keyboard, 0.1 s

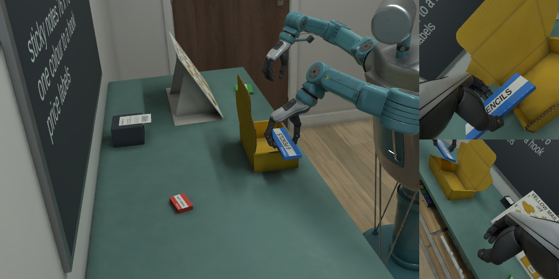R 219 626 1724, 0 100 0, -88 0 -47, 25, tips 15 27 125, 21 66 125, 4 67 125. L 176 648 1227, -1 100 -1, 99 2 15, 47, tips 15 -12 124, 21 -74 125, 4 -74 125. Base. Camera 1582, -3 46 89, 100 6 0

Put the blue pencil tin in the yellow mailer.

R> x1 L> a4 f2 w23 x15
